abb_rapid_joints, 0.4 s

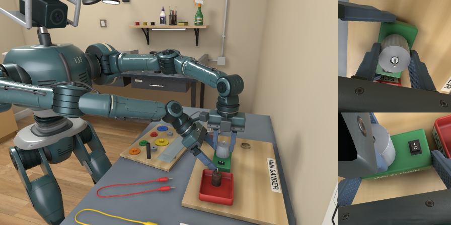R joints 87 -23 -112 41 -118 45 -117, 619 213 40, 67 27 -69, 38 -93 1, 103. L joints 97 20 -108 41 107 -84 -47, 635 238 74, 0 -1 -100, 92 40 0, 41. Torso joints 323. Base. Camera 904 -366 469, -59 71 -39, 77 64 -1
T_ROB_R: MoveAbsJ [87.3,-23.1,-112.1,40.8,-117.7,44.5,-116.8], vmax, fine, tool0;
T_ROB_R: g_MoveTo 103.5;
T_ROB_L: MoveAbsJ [96.5,20.2,-108.5,40.9,106.7,-84.1,-47.4], vmax, fine, tool0;
T_ROB_L: g_MoveTo 40.9;
Set_torso [323.4];
Set_base [0.0,0.0,0.0];

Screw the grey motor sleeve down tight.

T_ROB_R: MoveAbsJ [86.7,-23.5,-112.2,39.8,-117.4,44.4,-117.5], vmax, fine, tool0;
T_ROB_R: g_MoveTo 93.5;
T_ROB_L: MoveAbsJ [95.7,20.1,-106.2,40.4,104.7,-85.0,-99.0], vmax, fine, tool0;
T_ROB_L: g_MoveTo 31.2;
Set_base [0.0,0.1,0.0];
